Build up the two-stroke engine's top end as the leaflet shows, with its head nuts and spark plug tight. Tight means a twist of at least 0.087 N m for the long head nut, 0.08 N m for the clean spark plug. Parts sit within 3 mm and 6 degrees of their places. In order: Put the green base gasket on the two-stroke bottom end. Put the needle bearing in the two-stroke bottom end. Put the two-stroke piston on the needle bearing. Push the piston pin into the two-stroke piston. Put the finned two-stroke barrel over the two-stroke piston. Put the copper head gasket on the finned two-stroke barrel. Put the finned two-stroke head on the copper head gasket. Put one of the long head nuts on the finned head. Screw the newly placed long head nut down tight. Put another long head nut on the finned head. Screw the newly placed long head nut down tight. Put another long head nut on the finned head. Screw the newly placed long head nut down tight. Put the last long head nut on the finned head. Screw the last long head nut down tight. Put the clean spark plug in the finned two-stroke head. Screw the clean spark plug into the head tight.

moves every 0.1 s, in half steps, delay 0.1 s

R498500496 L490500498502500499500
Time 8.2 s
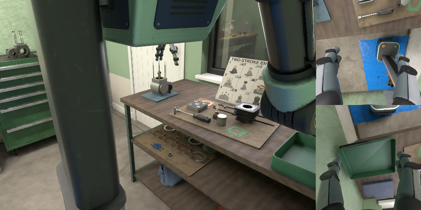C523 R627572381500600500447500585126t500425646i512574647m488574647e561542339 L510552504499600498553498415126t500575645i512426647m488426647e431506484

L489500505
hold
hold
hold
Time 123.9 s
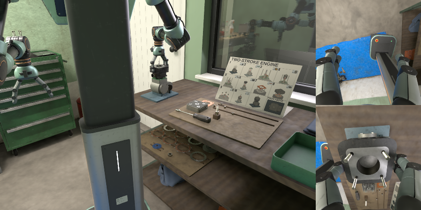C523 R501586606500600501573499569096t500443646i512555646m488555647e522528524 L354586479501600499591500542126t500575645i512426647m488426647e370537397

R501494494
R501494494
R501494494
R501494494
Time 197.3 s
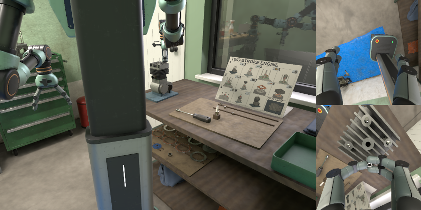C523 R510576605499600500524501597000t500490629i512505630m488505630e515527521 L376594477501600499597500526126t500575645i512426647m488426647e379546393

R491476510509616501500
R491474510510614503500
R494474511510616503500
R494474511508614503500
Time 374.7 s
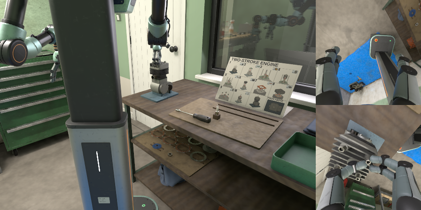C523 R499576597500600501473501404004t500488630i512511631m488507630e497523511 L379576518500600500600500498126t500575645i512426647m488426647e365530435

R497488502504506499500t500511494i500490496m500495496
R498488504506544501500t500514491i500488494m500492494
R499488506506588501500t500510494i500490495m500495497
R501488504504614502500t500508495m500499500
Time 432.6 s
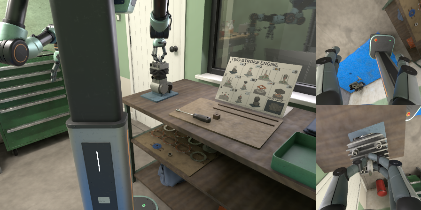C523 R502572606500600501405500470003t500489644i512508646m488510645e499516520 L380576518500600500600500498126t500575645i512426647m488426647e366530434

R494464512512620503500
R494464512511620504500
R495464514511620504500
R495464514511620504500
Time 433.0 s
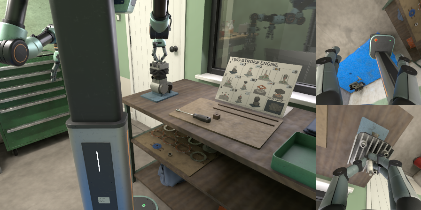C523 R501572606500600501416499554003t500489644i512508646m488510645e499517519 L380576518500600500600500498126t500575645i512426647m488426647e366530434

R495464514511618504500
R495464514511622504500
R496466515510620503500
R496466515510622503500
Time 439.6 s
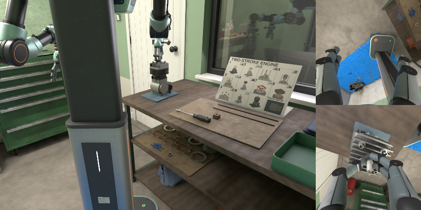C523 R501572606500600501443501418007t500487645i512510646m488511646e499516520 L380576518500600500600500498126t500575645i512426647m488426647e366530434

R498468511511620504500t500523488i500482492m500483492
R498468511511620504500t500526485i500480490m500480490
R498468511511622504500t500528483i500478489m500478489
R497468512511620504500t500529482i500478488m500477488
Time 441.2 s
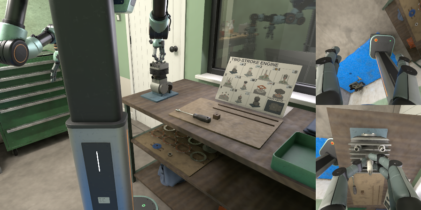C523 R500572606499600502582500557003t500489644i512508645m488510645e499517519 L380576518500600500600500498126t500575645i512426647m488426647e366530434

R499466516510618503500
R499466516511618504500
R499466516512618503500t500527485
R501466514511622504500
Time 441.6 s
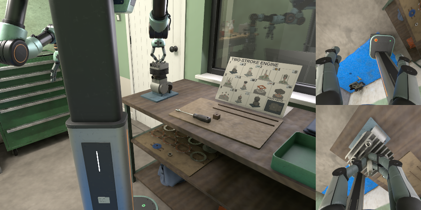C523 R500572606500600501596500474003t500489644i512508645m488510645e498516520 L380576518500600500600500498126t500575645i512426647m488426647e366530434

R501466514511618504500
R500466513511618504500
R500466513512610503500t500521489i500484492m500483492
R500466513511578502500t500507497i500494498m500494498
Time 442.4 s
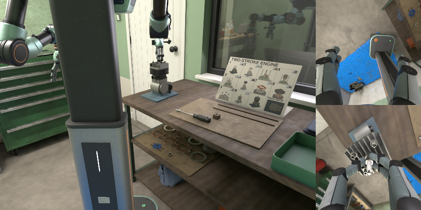C523 R501572607500600501528501404009t500486645i512511646m488513646e499516520 L380576518500600500600500498126t500575645i512426647m488426647e366530434

hold
Rm500502500
R496466515512492499500m500501499
R495466514512452499500t500501500
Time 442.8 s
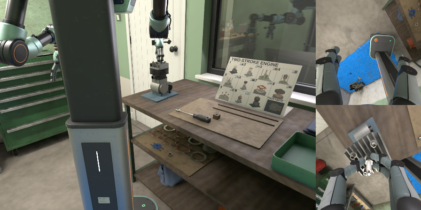C523 R501572607500600501530501405012t500484644i512512646m488515646e499516520 L380576518500600500600500498126t500575645i512426647m488426647e366530434

R495466514512408496500
R497466512512384496500
R496468511512380496500
R497468510512378496500
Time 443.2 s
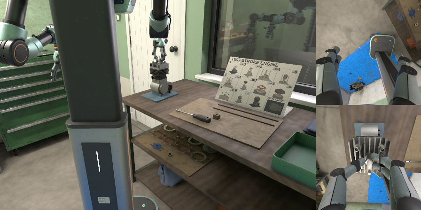C523 R500572606500600501587501451012t500485644i512513646m488515645e499516520 L380576518500600500600500498126t500575645i512426647m488426647e366530434

R496468511511380494500i500499499
R497468512511378494500
R498468511512378496500
R500468510512380496500
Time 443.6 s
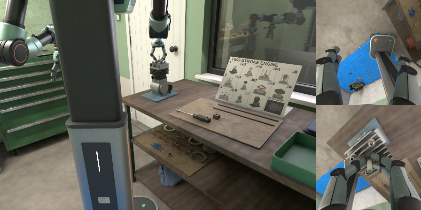C523 R500572606500600501593500536013t500485644i512514646m488515645e499517519 L380576518500600500600500498126t500575645i512426647m488426647e366530434

R498468511512382496500i500499500
R498468511511380494500
R498470511511378494500
R500470513511380494500
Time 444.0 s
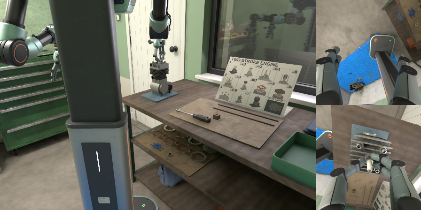C523 R501572605500600501534499594012t500485644i512514646m488515645e499517519 L380576518500600500600500498126t500575645i512426647m488426647e366530434

R500468513512378496500
R501468514512382496500
R501468514511378494500
R498468514511380494500i500501500m500500501
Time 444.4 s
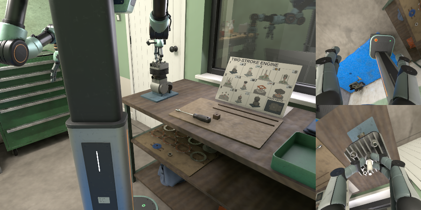C523 R501572606500600502459498591012t500485644i512513646m488515645e499517519 L380576518500600500600500498126t500575645i512426647m488426647e366530434

R498468514511380494500
R499468516511380494500t500499500
R499468516511378494500
R498466517512382496500t500499501i500501500m500501500
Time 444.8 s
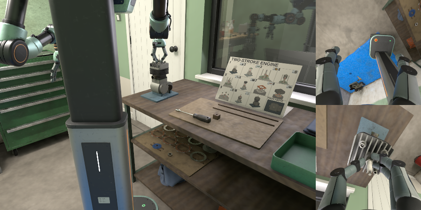C523 R501572606500600501404500527013t500485644i512514646m488515646e499517519 L380576518500600500600500498126t500575645i512426647m488426647e366530434

R496466515512380496500t500499501i500502500
R496466515511378494500
R496468515511378494500t500499500m500501500
R495468516512380496500t500499500
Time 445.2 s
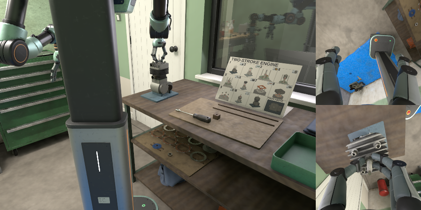C523 R501572606500600501424501435016t500483645i512516646m488516646e499516520 L380576518500600500600500498126t500575645i512426647m488426647e366530434

R496468515512388496500t500503501i500497501m500497501
R498466514512424496500
R498466514513460498500t500505500i500496500m500496500
R495466514t500501500i500495500m500494500
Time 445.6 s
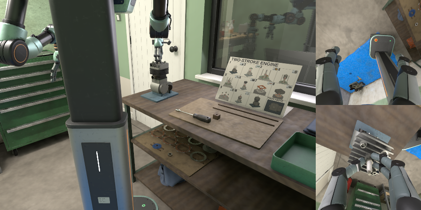C523 R501572607500600501472501404011t500485646i512513647m488514647e499516520 L380576518500600500600500498126t500575645i512426647m488426647e366530434

R495466514512498499500i500495500m500499500
Rt500513494i500492496m500491496
Rt500525487i500484492m500483492
Rt500530483i500481490m500480490
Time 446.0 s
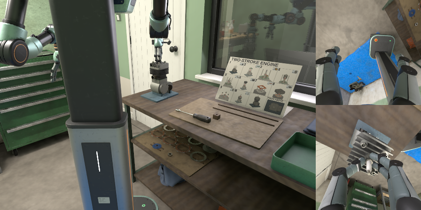C523 R501572607500600501473501404007t500487645i512511646m488511646e499516520 L380576518500600500600500498126t500575645i512426647m488426647e366530434

Ri500480490m500480490
R497466512511524502500t500530481i500478488m500477488
R497466510512572503500t500529482i500480490m500476488
R497464510512606503500
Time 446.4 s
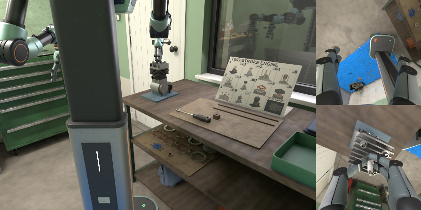C523 R501572607500600501452501412003t500489645i512508645m488511646e499516520 L380576518500600500600500498126t500575645i512426647m488426647e366530434

R497466510511618504500
R496466511511620504500
R496466511511620504500
R496466511511620504500
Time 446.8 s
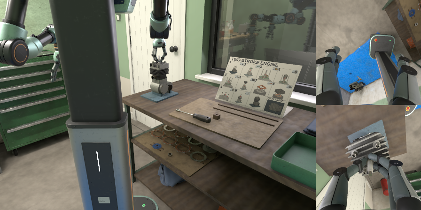C523 R502573606500600501402500480003t500489645i512508645m488511646e499517519 L380576518500600500600500498126t500575645i512426647m488426647e366530434

R494466512511622504500
R494466512511620504500
R494466512512618503500
R495466514512618503500
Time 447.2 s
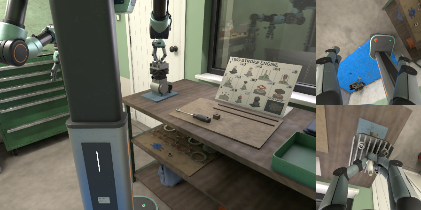C523 R501573605500600501422499563003t500489645i512508645m488511646e499517519 L380576518500600500600500498126t500575645i512426647m488426647e366530434

R495468514511620504500
R495468514511620504500
R496468515511618504500
R496468515511620504500
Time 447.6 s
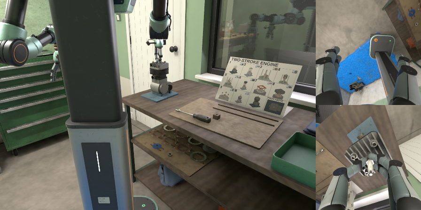C523 R501573605500600501497499600003t500489645i512508645m488511646e499517519 L380576518500600500600500498126t500575645i512426647m488426647e366530434

R496468515511620504500
R496468515510618503500
R498466517510618503500
R499466516511622504500
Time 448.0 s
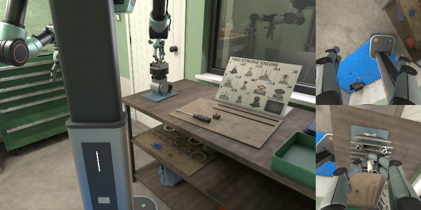C523 R500573606500600501575500566003t500489645i512508645m488511646e498517519 L380576518500600500600500498126t500575645i512426647m488426647e366530434

R499466516512620503500
R501466514512622503500
R501466514511620504500
R501466514511620504500
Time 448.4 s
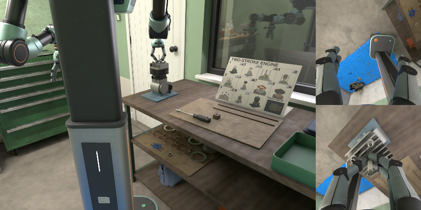C523 R500573606500600502599501486003t500489645i512508645m488511646e498517519 L380576518500600500600500498126t500575645i512426647m488426647e366530434

R501466514511622504500
R500466513511618504500
R501464512511618504500i500482491m500476487
R501464512510596503500t500516493i500490496m500487495
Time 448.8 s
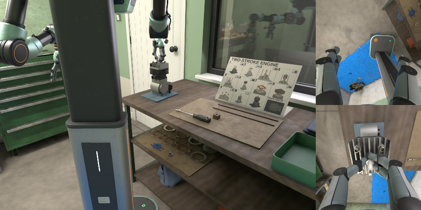C523 R500573607500600502552502415003t500489645i512508645m488511646e499516520 L380576518500600500600500498126t500575645i512426647m488426647e366530434

R498466511511556502500t500501500i500499500m500499500
R498464511512524499500t500499500i500501500m500501500
Rt500498499i500502499m500502499
Rt500498499i500504499m500503499
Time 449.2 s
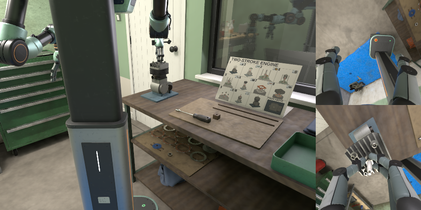C523 R501572607500600502528501404009t500486646i512509646m488513647e499516520 L380576518500600500600500498126t500575645i512426647m488426647e366530434

Rt500498499i500504500m500503500
R497466512511500502500
Ri500503500
R496466515i500502500
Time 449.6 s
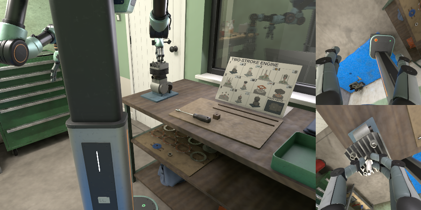C523 R501572606500600501528501404014t500484645i512514645m488516646e499516520 L380576518500600500600500498126t500575645i512426647m488426647e366530434

R496466515i500501500
Ri500499500
R498466514513492498500i500500501
R496466515513450498500
R495466514512406496500i500501500
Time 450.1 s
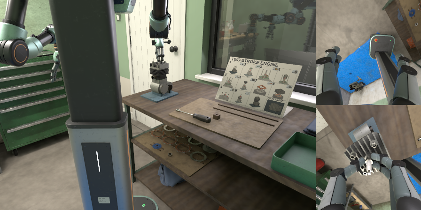C523 R500572607500600501541501409015t500484645i512514646m488516646e499516520 L380576518500600500600500498126t500575645i512426647m488426647e366530434

R497468512511384494500i500501500
R496468511511382494500t500499501m500501500
R497468512512380496500i500502501
R498468511512378496500
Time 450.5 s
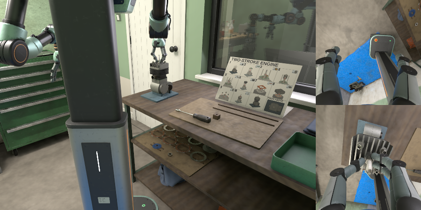C523 R500572606500600501592500460016t500483645i512515646m488516646e498516520 L380576518500600500600500498126t500575645i512426647m488426647e366530434

R498468511512380496500t500499500
R498468511511380494500
R498468511511380494500
R498468511511378494500
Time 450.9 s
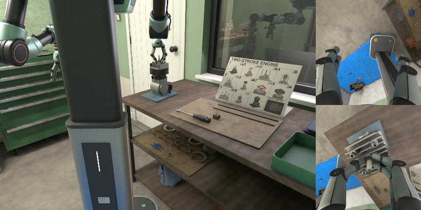C523 R500573606500600501584499554018t500482645i512516647m488517646e499517519 L380576518500600500600500498126t500575645i512426647m488426647e366530434

R498468511512378496500
R500468513512382496500
R500470513511378494500
R500470513511378494500
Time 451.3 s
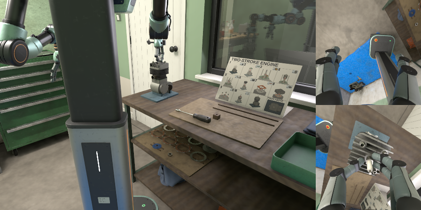C523 R501573605500600501513499599018t500482645i512516647m488517646e499517519 L380576518500600500600500498126t500575645i512426647m488426647e366530434

R498468514511378494500
R501468514511378494500
R499468516509378496500
R499468516510382497500
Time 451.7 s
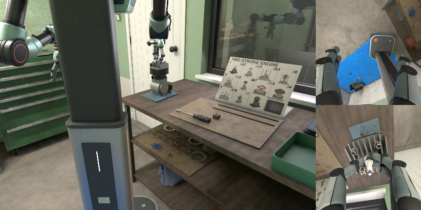C523 R501573606500600501432499573018t500482645i512516647m488517646e499517519 L380576518500600500600500498126t500575645i512426647m488426647e366530434

R499466516512380496500
R498466514514380495500
R496466515514378495500
R496466515511380494500
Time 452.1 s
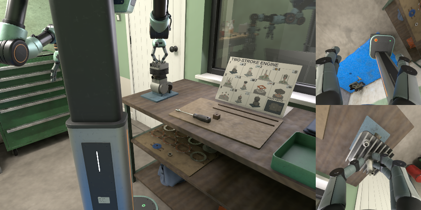C523 R501572606500600502400500495018t500482645i512516647m488517646e499517519 L380576518500600500600500498126t500575645i512426647m488426647e366530434

R498466517511380494500
R495468516511378494500
R496468515512382496500
R496466515512388496500t500504500i500496500m500496500
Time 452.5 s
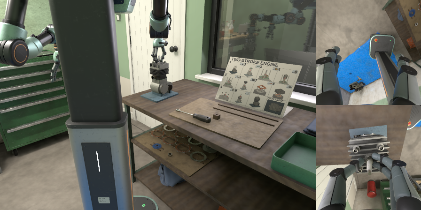C523 R501572606500600501440501420018t500482645i512516647m488517646e499516520 L380576518500600500600500498126t500575645i512426647m488426647e366530434

R498466514512424496500t500505500i500495500m500495500
R495466514513462498500t500505500i500495500
R496466515512488499500t500505500i500495500m500498500
R498466514512496499500t500499500i500495500m500501500
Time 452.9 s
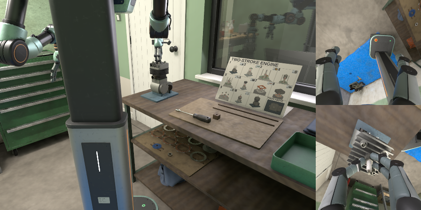C523 R501572607500600501473501404010t500486646i512512647m488513647e499516520 L380576518500600500600500498126t500575645i512426647m488426647e366530434

Rt500502499i500499499m500498499
Rt500513494i500491496m500489496
R496468515513508500500t500525488i500484492m500481492
R498466514511548502500t500528484i500480490m500478490
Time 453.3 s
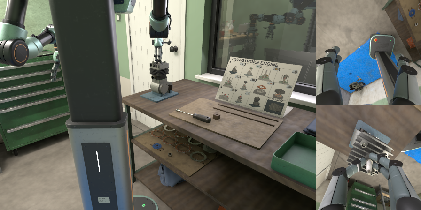C523 R501572607500600501471501404005t500488645i512510646m488510646e499516520 L380576518500600500600500498126t500575645i512426647m488426647e366530434

R498466511512592503500i500480490m500481491
R498466511512616503500t500528483i500478489m500480490
R497466510511620504500t500529482i500477488m500478489
R497466510511618504500
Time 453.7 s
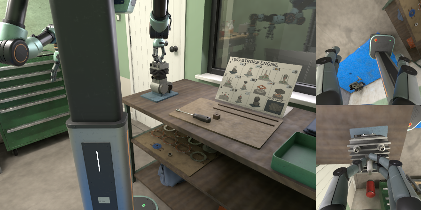C523 R501573606500600501414501449003t500489645i512509646m488509646e499516520 L380576518500600500600500498126t500575645i512426647m488426647e366530434

R496466511511622504500m500479489
R496466511511622504500
R496468511511620504500
R496468511512618503500
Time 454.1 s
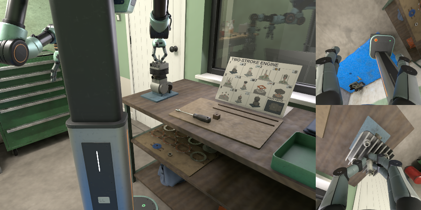C523 R501573606500600501406500534003t500489644i512509646m488509646e499517519 L380576518500600500600500498126t500575645i512426647m488426647e366530434

R494468512512618503500
R494468512511618504500
R495468514511618504500
R495468514511620504500
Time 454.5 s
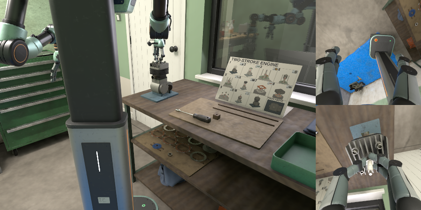C523 R501573605500600501465499594003t500489644i512509646m488509646e499517519 L380576518500600500600500498126t500575645i512426647m488426647e366530434

R495468514512622503500
R495468514512620503500
R496468515511620504500
R496468515511618504500
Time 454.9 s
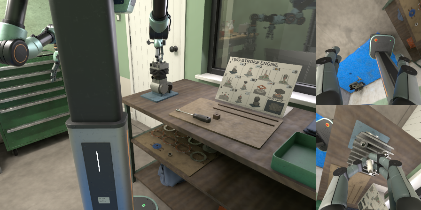C523 R500573605500600501551499586003t500489644i512509646m488509646e499517519 L380576518500600500600500498126t500575645i512426647m488426647e366530434

R496468515511618504500
R498468517511620504500
R499466516511620504500
R499466516511620504500
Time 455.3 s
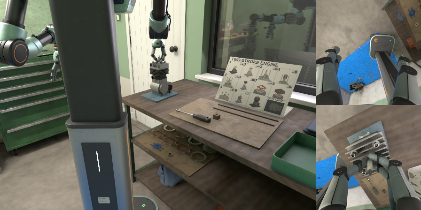C523 R500573606500600502598500517003t500489644i512509646m488509646e498517519 L380576518500600500600500498126t500575645i512426647m488426647e366530434

R499466516511620504500
R499466516511618504500
R501466514511620504500
R501466514511620504500
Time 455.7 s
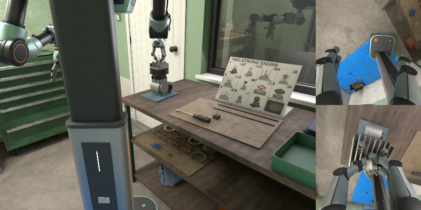C523 R500573607500600502577501436003t500489644i512509646m488509646e499516520 L380576518500600500600500498126t500575645i512426647m488426647e366530434

R501466514511614504500t500522488i500482491m500484492
R500466513511578502500t500508497i500494498m500494498
R500466513511538502500t500499500i500501500m500501500
Rt500498500i500502500m500502500
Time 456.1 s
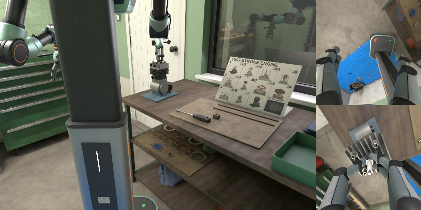C523 R501573607500600502529502404005t500488645i512510646m488510646e499516520 L380576518500600500600500498126t500575645i512426647m488426647e366530434

R497466512t500497500i500503500m500503500
R497466512512500499500t500497500i500504500m500504500
Rt500498499
Ri500503499
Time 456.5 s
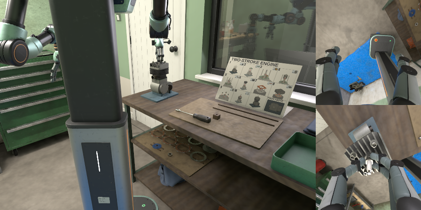C523 R501573606500600501528501404013t500484645i512513646m488514646e499516520 L380576518500600500600500498126t500575645i512426647m488426647e366530434

R496466515512490499500i500503500
R496466515513452498500t500499500m500501500
R495466514512410496500t500499501m500502501
R496468511512390496500t500498501
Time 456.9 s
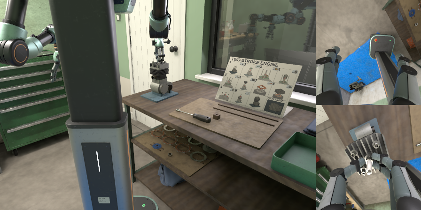C523 R500573606500600501557501418015t500483645i512516646m488515646e499516520 L380576518500600500600500498126t500575645i512426647m488426647e366530434

R497468512512386496500
R497468512512384496500i500501500
R497468512511382494500
R496468511511384494500
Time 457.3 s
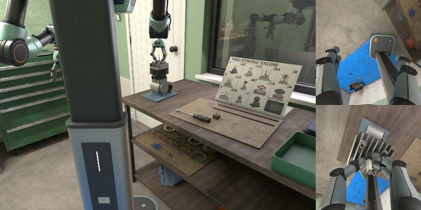C523 R500573606500600501599500488018t500482645i512516646m488517647e499516520 L380576518500600500600500498126t500575645i512426647m488426647e366530434

R498468511512386496500
R498468511512386496500
R501468512512384496500
R498468511511384494500
